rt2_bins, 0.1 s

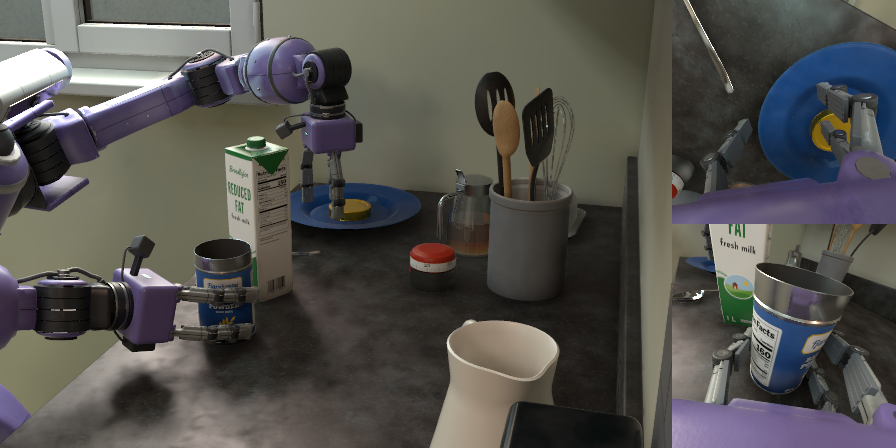R 590 -246 1018, 68 68 -26, 71 -71 0, 78. L 687 164 1035, 0 0 -100, -39 92 0, 98. Camera 893 -1388 1563, -12 93 -34, 99 12 -1

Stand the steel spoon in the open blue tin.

0 128 128 128 128 128 128 119 123 111 128 128 128 128 61
